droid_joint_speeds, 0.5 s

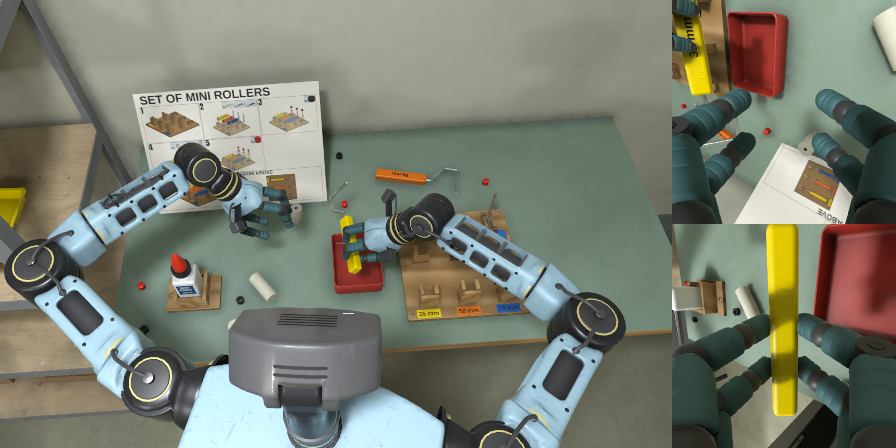R joints 81 33 -84 100 -80 56 -46, 468 46 1001, 2 64 -77, 29 -74 -60, 11, tips 19 -14 129, 19 14 130, -19 14 130, -19 -14 130. L joints 99 70 -96 107 116 -67 -38, 476 212 1032, 11 -52 -84, -30 79 -53, 43, tips 19 29 131, 19 -30 131, -19 -30 131, -19 30 131. Torso joints 708. Base. Camera -97 -80 1992, 52 15 -84, 24 -97 -2

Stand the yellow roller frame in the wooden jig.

[0.25, 0.18, -0.29, 0.16, -0.49, 0.42, 0.13, 1.00, 0.000, 0.000, 0.000, 0.000, 0.000, 0.000, 0.000, 0.000, 0.000, 0.000, 0.000, 0.000, 0.07, 0.00, -0.08, 0.00, 0.02, -0.01, 0.00, 0.60, 0.000, 0.000, 0.000, 0.000, 0.000, 0.000, 0.000, 0.000, 0.000, 0.000, 0.000, 0.000, 0.000, 0.000, 0.000, 0.000]
